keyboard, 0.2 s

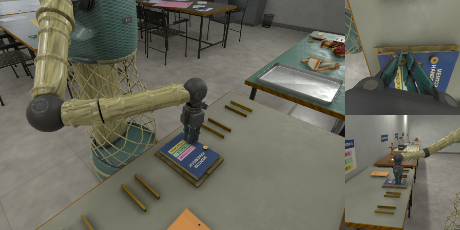R 82 596 622, 0 100 0, 47 0 -88, 14. Base. Camera 653, 0 61 79, 100 0 0

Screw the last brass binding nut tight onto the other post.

> q22 z15
